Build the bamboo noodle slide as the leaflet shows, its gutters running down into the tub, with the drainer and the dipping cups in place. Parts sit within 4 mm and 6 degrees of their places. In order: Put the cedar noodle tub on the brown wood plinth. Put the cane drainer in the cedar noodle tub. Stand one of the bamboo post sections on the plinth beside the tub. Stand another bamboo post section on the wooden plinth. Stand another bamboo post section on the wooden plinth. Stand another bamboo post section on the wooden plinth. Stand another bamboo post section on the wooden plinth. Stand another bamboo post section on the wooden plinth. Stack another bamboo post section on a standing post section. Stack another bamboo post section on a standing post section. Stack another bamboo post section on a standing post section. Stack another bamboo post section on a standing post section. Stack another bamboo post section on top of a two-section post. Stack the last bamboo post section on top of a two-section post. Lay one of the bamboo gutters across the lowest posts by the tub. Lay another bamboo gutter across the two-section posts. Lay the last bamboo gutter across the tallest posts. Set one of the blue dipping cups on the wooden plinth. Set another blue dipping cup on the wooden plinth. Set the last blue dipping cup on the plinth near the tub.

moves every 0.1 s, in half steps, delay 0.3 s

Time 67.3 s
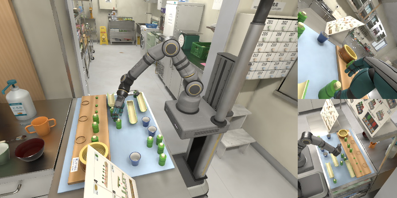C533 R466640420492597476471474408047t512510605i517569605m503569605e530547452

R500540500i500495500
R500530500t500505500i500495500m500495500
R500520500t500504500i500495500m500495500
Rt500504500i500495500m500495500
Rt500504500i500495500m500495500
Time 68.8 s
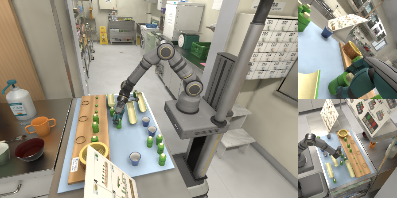C533 R466649420492596475471474408027t512519604i518559605m503558605e525552452

R422432553502532498500t501510498
R401454566502538498500t501511498
R391476576502542498500
R387496577502542498500t501513497i500491498m500497499
R387508577502542500500
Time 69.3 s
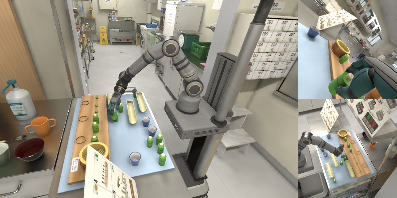C533 R457635425490597477459475412027t512519604i517559605m503558605e530547452

R395518572502540500500e453548518
R405522566502538500500
R424524553502532500500
R440524540502524500500
R463520524502516500500
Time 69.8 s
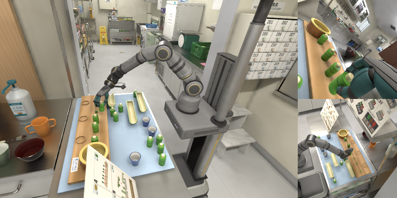C533 R434636441485597482435477428027t512519604i518559605m503558605e521556455

hold
hold
hold
hold
hold
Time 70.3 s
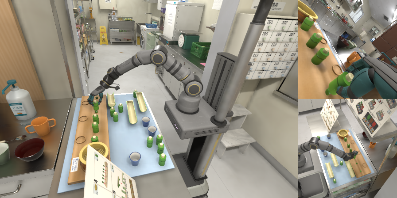C533 R427639446484598485427478435027t512519604i518559605m503558605e517561456

R498508500
R498518500498500500500
R498524500
R500524502
R500524500
R500522500
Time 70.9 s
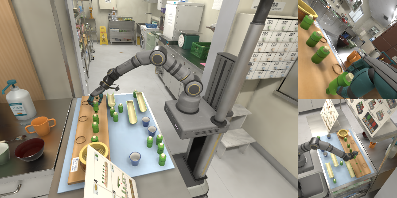C533 R426641446484597485427478436027t512519604i518559605m503558605e517562456

R500520500
R500516500
hold
hold
hold
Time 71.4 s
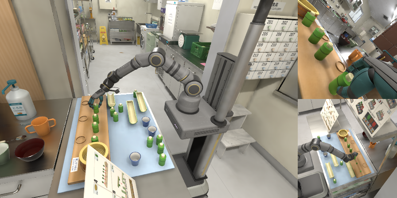C533 R426645447484597484427477436027t512519604i518559605m503558605e515564457

Rt501510498i500493498
Rt500503500i500498500m500499500
Rt500499500i500501500m500501500
Rt500499500i500501500m500502500
Rt500498500i500502500m500502500
Rt500498500i500502500m500503500
Rt500494500i500506500m500506500
Rt500493500i500507500m500508500
hold
Rt501497500
hold
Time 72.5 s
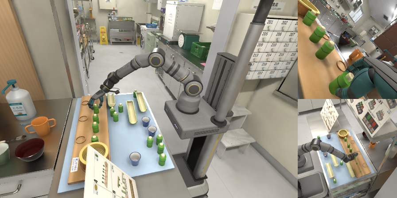C533 R426646446484597484427477436037t512514604i518564605m503563605e515565457

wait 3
R500476500t500499500i500502500m501502500
R506456498500498500500
R530442491500490502500i500501500
R561444481500482502500
R595460468498470502500
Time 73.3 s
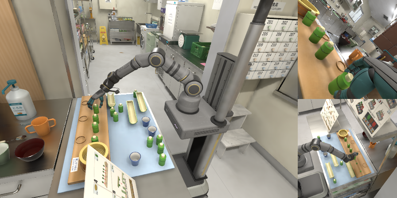C533 R426645446484597484427477436047t513510604i518569605m503569605e515564457

R620478459498460502500
R628498457498454502500
R624510459498454502500
R603518466498460502500
R581520473496468500500
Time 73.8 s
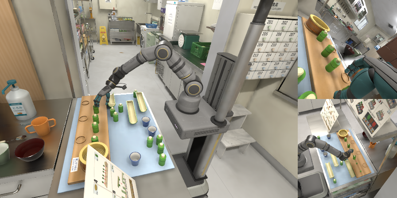C533 R441636441485597481438476425048t513509604i518570605m504570605e523554456

R551516484498480500500
R526510491498488500500
hold
hold
hold
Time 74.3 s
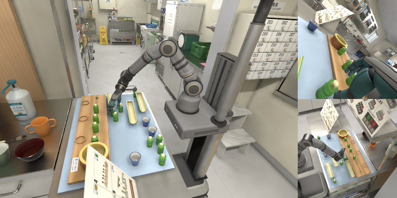C533 R458639435488597477458474413048t513509604i518570605m504570605e529549456

hold
R498512500500500498500
R498524500
R498536500
R498542500t500503500i500497500m500498500
R498542500t500505500i500495500m500495500
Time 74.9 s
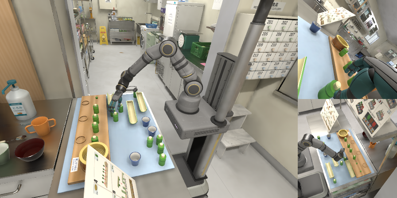C533 R459640435488597477458474413048t513509604i518570605m504570605e528549456

R500538500t500505500i500495500
R500530500t500505500i500495500m500495500
R500520500t500504500i500495500m500496500
Rt500504500i500495500m500496500
Rt500504500i500495500m500496500
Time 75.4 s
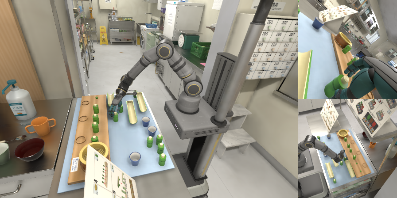C533 R459648435489597477458474413039t513513605i518565605m504566605e524554457

R500502500t500504500i500495500m500496500
Rt500499500i500499500m499496500
Rm499496501
Rm500496501
Rm500495500
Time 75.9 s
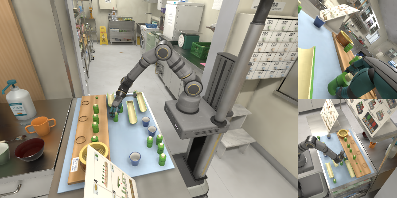C533 R459650435489597477458474413030t513517605i518560606m504559605e523554457

Rt500502500i500498500m500499500
R500488500t500506499i500496499m500498499
R500468500t500508499i500495499
R496440504500504500500t500508499
R488414509500508500500t501509499i499495499m500498499
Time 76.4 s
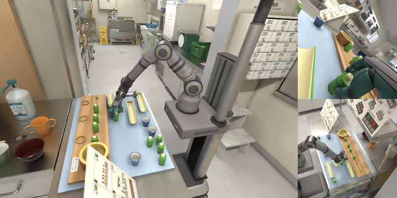C533 R459650435489597477458474413029t513516605i518559606m503556606e523554457

R469402525502516498500t501510498i499494499m500497499
R442406544502524498500
R417424563502532498500t501511498i500493499m500495499
R399452578502538498500i500492498
R388478587502542498500e461536520
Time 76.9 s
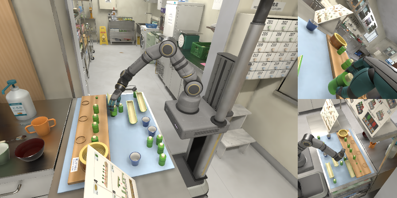C533 R456637437488597478454475415026t513518605i518558605m503556605e528549456

R384500591502542498500t500512497i500491497e451550524
R388516587502542500500t501514497i499491498
R397532580502538500500
R417542565502534500500
R440550548502528500500i500490497m501496498
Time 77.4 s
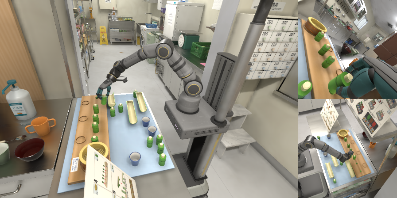C533 R436630453485597483434477429025t513518604i518557605m503554605e525553458

R463544528502520500500
R481530515
hold
hold
hold
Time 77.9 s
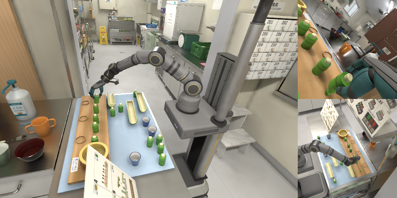C533 R423638463483598487421479443025t513518605i518557605m503554605e516564461

hold
hold
R498502498504502494500
R494504498506500488500
R492506496509500484500
R492508498509500482500
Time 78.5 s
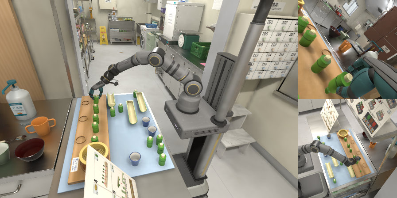C533 R422639464483598487420479444025t513518605i518557605m504554605e515565461

R494510496
R498512498504500492500
R500516500
R500518500
R500520500
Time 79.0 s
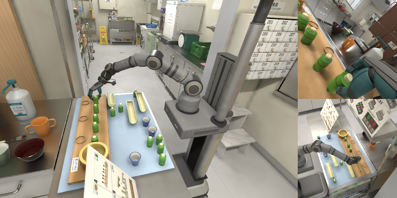C533 R421641463492599492418489443025t513518605i518557605m504554605e513568459

R500520500
R500520500
R500516500
R500510500
Rt502515497i499491498m500497500
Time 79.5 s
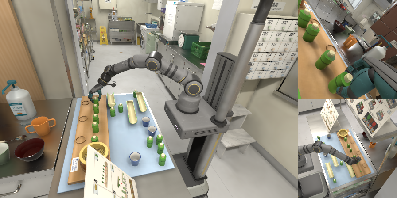C533 R421644463493599493418490443025t513518605i518557605m504554605e512570459

R500502500
hold
hold
Rt501511498i500493498m500497499
Rt500504499i500497499m500499499
R500500500t500499500i500501500m500501500
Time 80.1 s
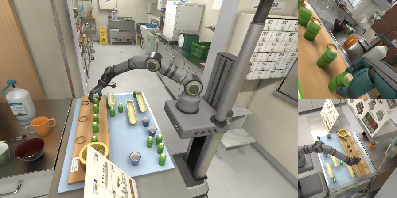C533 R421646463493599493418490443025t513519605i518558605m503554606e511571459

Rt500499500i500501500m500502500
Rt500498500i500502500m500502500
Rt500498500i500503500m500503500
Rt500495500i500506500m500507500
Rt500492500i500509500m500512500
Rt500495500
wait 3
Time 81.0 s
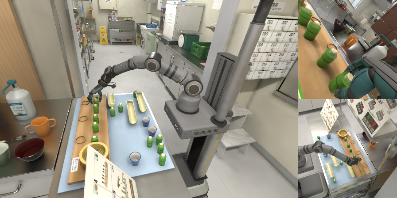C533 R421646463493599493418490443042t512511605i518566605m503565606e511571459

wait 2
R500482500t500499500m500501500
R502464498
R516448493500504502500
R533444483498508504500
R561454467496516508500
R586470454494524512500
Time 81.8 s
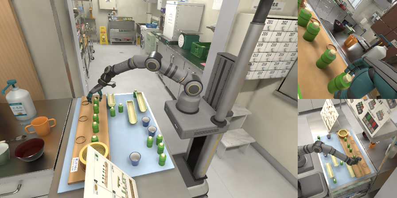C533 R421643463493599493418490443047t512509605i518569605m503569606e513569458

R606488444493530514500
R615502441495532514500
R610512445496532512500
R600518450498528510500
R582522461498524506500
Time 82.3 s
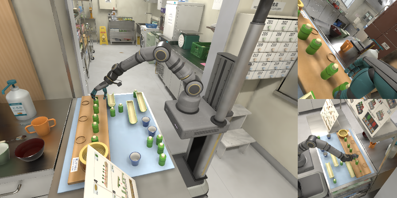C533 R434636456484598491412481455047t512509605i518569605m503570606e527550454

R561524473500518504500
R539520484500512502500
hold
hold
hold
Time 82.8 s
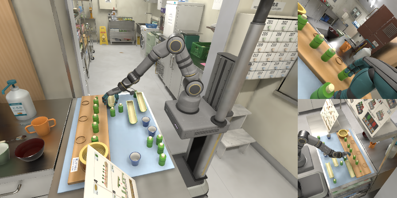C533 R450638448476597492408475470047t512509605i518569605m503570606e537543452

hold
hold
R498510502
R496520502
R496534502
R498542502t500503500i500497500m500497500
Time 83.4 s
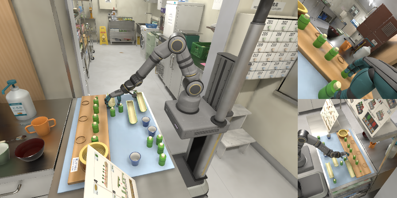C533 R452640447475597493407474473047t512509605i518569605m503570606e538542451

R500542502t500505500i500495500m500494500
R500538502
R500528500t500504500i500495500m500494500
R500520500t500504500i500495500m500494500
Rt500504500i500495500m500494500
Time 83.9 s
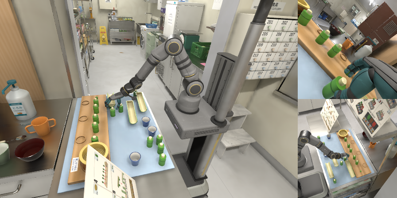C533 R452647447475597493407474473041t512512605i518566605m503566606e532546450

R500506500t500504500i500495500m500494500
Rt500505500i500495500m500494500
Rt500499500i499500500m500494500
Rt501503499i499498499m500498499
Rt501509498i499494498m500498498
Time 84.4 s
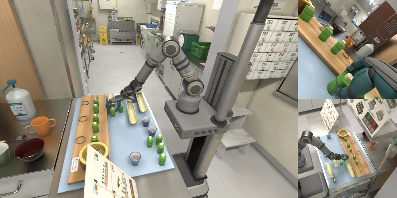C533 R452650447475597493407474473030t512516605i518560605m503558606e530547450

R500498500t501515497i500491498m501497498
R500480500t501511498i500494499
R498456500i500494499
R498426502m500497499
R496404506
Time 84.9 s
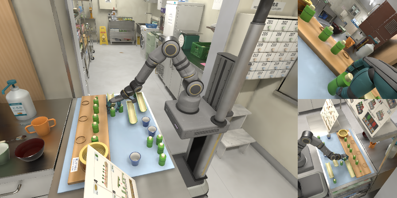C533 R452650447475597493407474473027t512518604i517558605m503556605e530547449

R479402523
R458414546500502500500
R435446573500504500500
R418474593500506498500
R408500606500508498500
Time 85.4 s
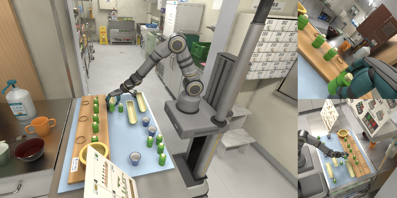C533 R451637447475597493407474473027t513518604i518558605m503556605e539542452

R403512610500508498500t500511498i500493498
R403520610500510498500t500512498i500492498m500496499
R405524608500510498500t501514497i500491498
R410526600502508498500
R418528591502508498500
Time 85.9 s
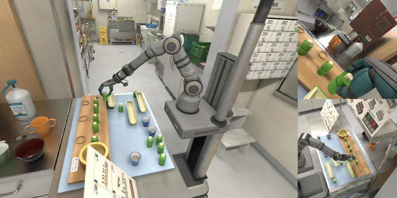C533 R434632466476597494406475477026t512518604i518558605m503556605e529549458

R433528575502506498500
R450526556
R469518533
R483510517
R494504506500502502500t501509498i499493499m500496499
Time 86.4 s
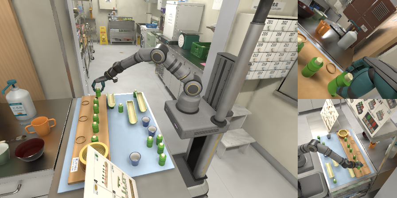C533 R420636484478597495404478481026t512518604i519558605m503556605e518562463

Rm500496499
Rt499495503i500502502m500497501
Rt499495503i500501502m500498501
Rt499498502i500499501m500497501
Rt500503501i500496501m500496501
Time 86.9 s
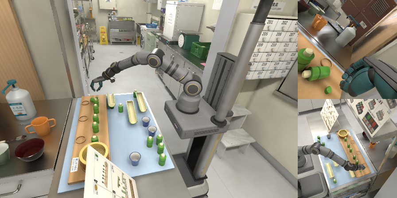C533 R416639488478597496404478483004t514533601i517548603m503550604e514568465

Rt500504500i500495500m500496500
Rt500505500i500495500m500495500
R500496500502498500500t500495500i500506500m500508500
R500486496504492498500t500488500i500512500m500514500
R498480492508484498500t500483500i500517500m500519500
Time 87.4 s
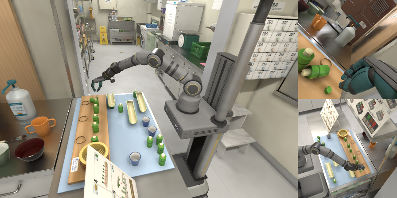C533 R416639488478597496404477483003t513531605i518547606m503545606e514568465

R499478486512474497500t500484500i500517500m500512500
R499484482514466497500m500511500
R497490478518460497500t500494500m500506500
R497496474520458497500
R497500472522456497500
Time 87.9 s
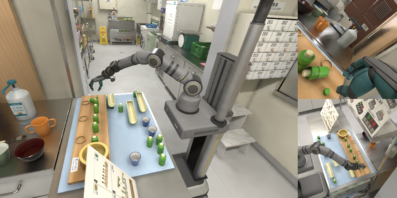C533 R416636487479598498406479473035t513516605i518563606m503562605e514568464

R497504470522454499500
R497506470522454501500
R497508472522454503500
R497508472522454505500
R499510474520454505500
